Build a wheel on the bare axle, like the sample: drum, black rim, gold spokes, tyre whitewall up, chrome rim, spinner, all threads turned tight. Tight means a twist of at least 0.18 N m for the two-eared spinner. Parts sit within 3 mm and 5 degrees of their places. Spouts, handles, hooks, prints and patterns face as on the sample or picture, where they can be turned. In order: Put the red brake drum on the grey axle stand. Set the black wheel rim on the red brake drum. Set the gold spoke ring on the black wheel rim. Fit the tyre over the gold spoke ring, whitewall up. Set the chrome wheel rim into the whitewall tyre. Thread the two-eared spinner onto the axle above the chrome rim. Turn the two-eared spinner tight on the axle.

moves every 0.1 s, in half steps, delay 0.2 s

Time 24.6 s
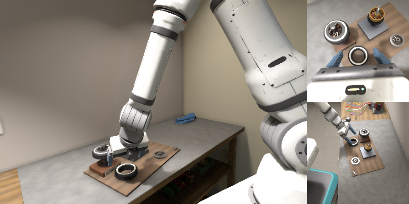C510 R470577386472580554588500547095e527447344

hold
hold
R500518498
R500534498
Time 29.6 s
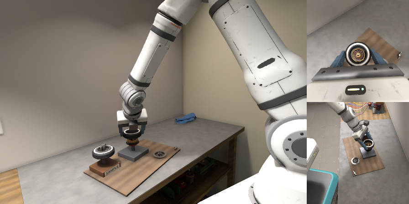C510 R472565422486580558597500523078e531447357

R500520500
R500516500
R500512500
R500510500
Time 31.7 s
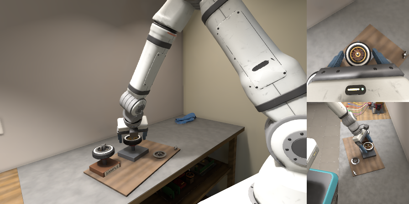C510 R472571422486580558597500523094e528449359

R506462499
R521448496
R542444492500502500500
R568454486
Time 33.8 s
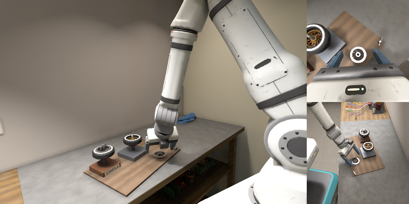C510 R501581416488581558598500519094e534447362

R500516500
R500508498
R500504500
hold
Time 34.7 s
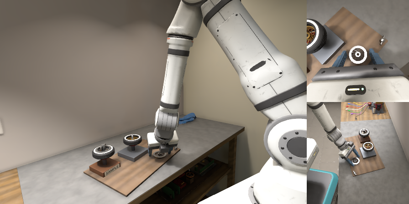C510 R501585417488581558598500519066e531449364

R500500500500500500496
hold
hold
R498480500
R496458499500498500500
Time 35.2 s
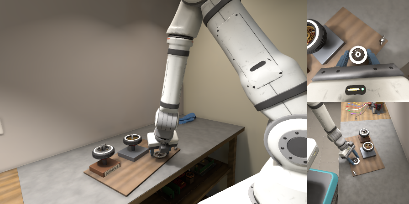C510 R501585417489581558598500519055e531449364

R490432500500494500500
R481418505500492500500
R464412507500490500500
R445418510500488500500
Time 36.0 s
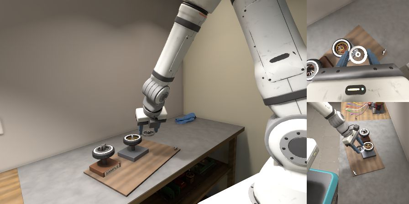C510 R485559420482581556595500531055e545440352

R443508510
R464514507500496500500
R483510505
R494504501
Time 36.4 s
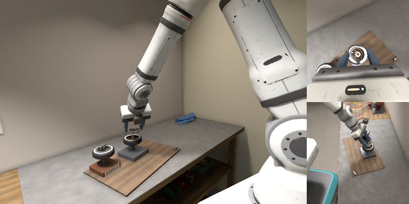C510 R472560422479581555593500536055e538443355

hold
hold
R500504500
R502508500
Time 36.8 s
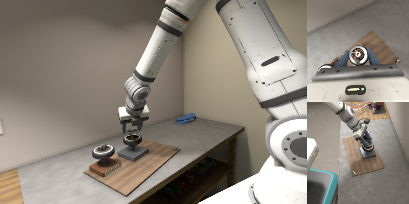C510 R472560422479581555593500536055e537444355

R502516500
R500518500
R500520500
R500518498
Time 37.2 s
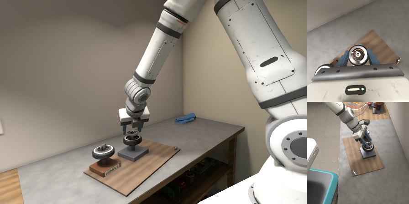C510 R472563422479581555593500536055e536445357

R500516498
R500512500
hold
hold
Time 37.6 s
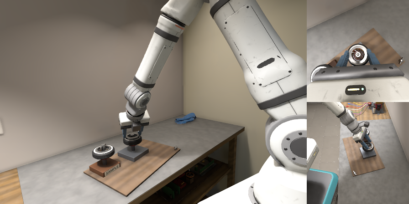C510 R472566422479581555593500536055e534446358

R500502500500500500510
R500502500500500500508
hold
hold
R500500500
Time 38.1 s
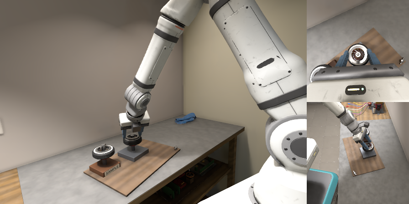C510 R472566422479580555593500536065e534446358

R500494500
R500488500
R500488500
hold
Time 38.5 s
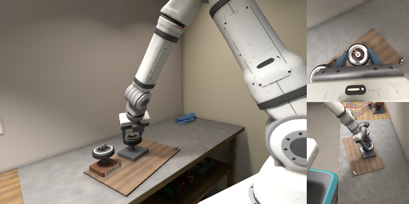C510 R472565422479581555593500536063e534446357

hold
hold
R500500500500500500480
hold
hold
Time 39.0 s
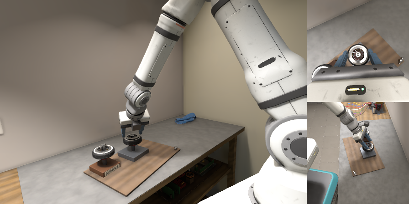C510 R472565422479581555593500536063e535445357

hold
hold
hold
R500504500
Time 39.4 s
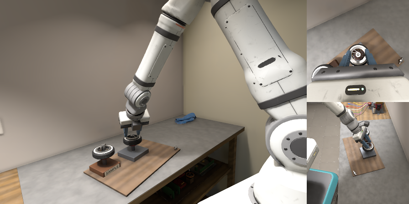C510 R472565422479581555593500536043e535445357

R500514500
R500520500
R500518500
R502522500
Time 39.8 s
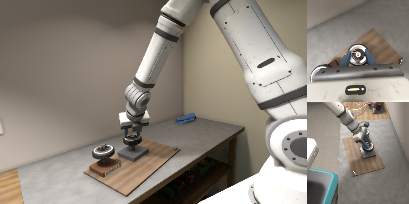C510 R472566422478580556593500536043e534446358

R502526500
R502528500
hold
R500522500
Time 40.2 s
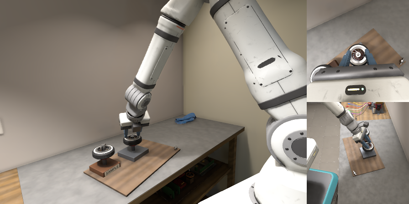C510 R472566422478579557593500536043e533446358

R500510500
R502504500
R502502500
hold
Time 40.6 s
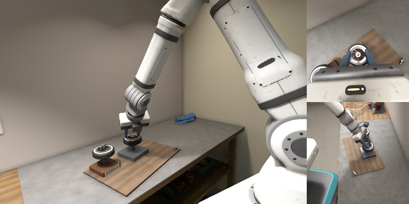C510 R472566422478580556593500536043e534446357

hold
R506486501496504497488
R516468503491510496500
R538464505483520495500
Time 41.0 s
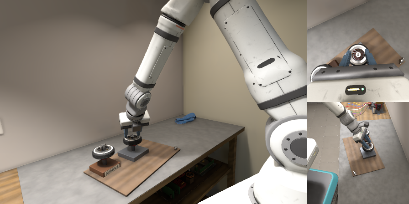C510 R473565422480581555594500535043e535446357

R562478508473530493500
R581502511461540493500
R593520511452550493500
R597536512448554496500
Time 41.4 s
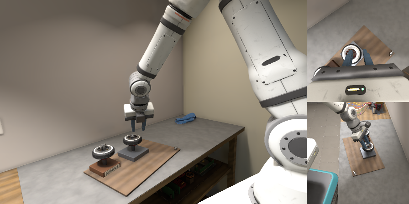C510 R484560424493590543599500516031e541443357

R594544509447554502500
R592550511452548505500
R590552511464538507500
R581554511479522504500
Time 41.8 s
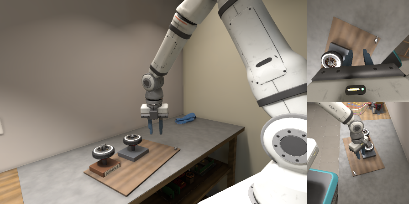C510 R503569427501600509598500480031e544445368

R572552509
R552544506
R536532505
R518518503
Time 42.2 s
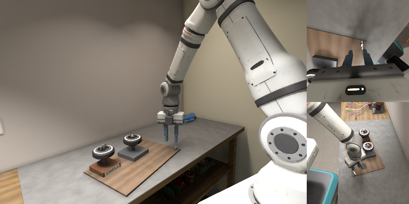C510 R518579428500600499595500470031e548448377

hold
hold
hold
R500512500500502500500
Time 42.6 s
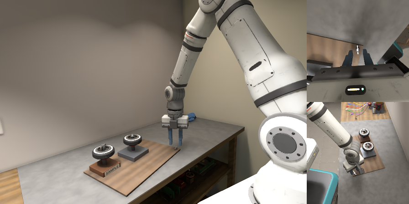C510 R520582429500600500596500470031e548449378

R500526500
R502530500
R500524500
hold
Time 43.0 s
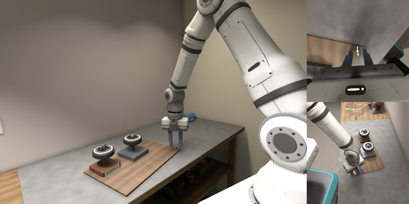C510 R520586429500600500595500470031e546451381

R500506500
hold
hold
R500500500500500500478
hold
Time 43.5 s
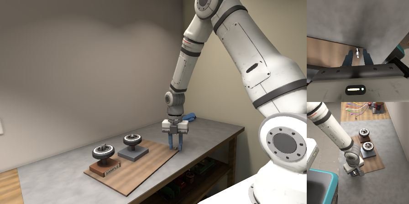C510 R520587429500600500595500470031e546452382

hold
hold
hold
hold
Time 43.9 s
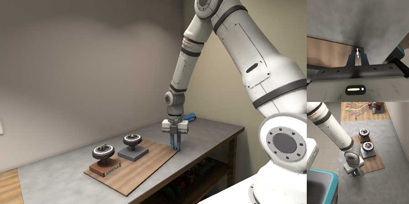C510 R520587429500600500595500470014e546452382

hold
R500500500500500500490
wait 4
R488484498500496500500
R472466495500490500500
R451448491500476500500
R433442487500462500500
R419438485500450500500
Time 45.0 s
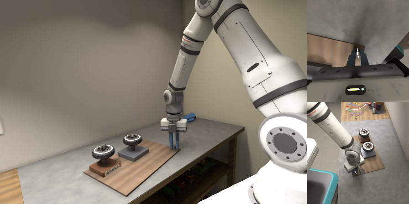C510 R515582428500600500597500477014e545450378

R415440484500442502500
R414442484500438502500
R410444483500438502500
R408448483500440500500
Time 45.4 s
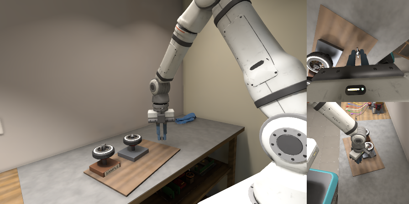C510 R498569425500600500599500516014e542448371

R408456483500444500500
R417472484498454502500
R429486487498466502500
R452502493500476502500
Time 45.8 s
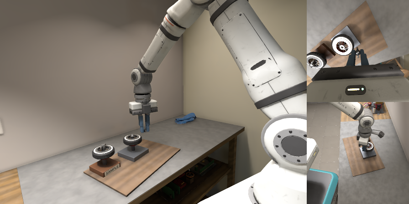C510 R482561422501600500587499549014e536449368

R472516495502484500500
R488514498
hold
R500500500
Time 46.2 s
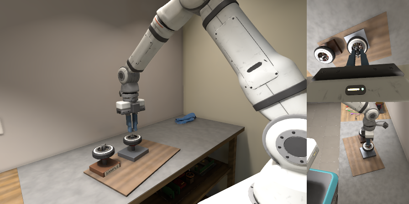C510 R473562420500600500578500563014e531451369

hold
hold
R502504500
R504508503
R504514503
